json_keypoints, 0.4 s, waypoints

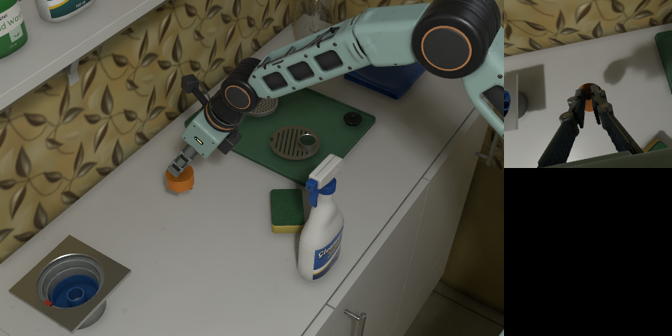R 733 163 158, 51 12 -85, 21 -98 -2, 13. Base. Camera -2 780 1078, 48 -53 -70, -75 -66 -1
{"arm": {"points": [671.3, 148.7, 260.2, 729.1, 179.4, 158.3, 735.9, 147.4, 157.8]}, "base": [0.0, 0.0, 0.000]}

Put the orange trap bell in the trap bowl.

{"arm": {"points": [670.7, 288.9, 262.2, 724.6, 324.3, 160.5, 732.4, 305.9, 160.2]}}
